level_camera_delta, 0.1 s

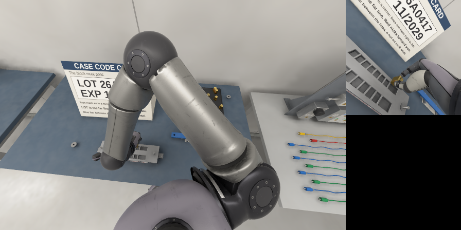R -169 553 177, 1 100 0, 13 0 99, 3, tips 13 27 105, 13 48 106, 5 37 55, -8 35 48. Base. Head -25 59. Camera 644, 0 86 51, 100 0 0

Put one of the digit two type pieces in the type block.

R496507496500497501497t501509497i501492497m500500500r500500500 B500500500
